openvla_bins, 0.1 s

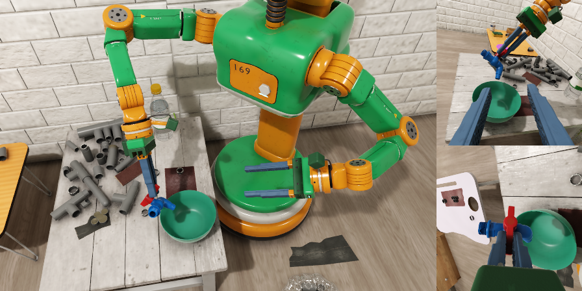R -156 109 791, 18 95 24, 9 -26 96, 8. L 73 82 746, -94 9 32, 5 -91 41, 48. Camera 839, 0 -66 -75

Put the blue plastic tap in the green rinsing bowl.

132 126 127 127 115 123 0 126 128 129 128 128 128 153
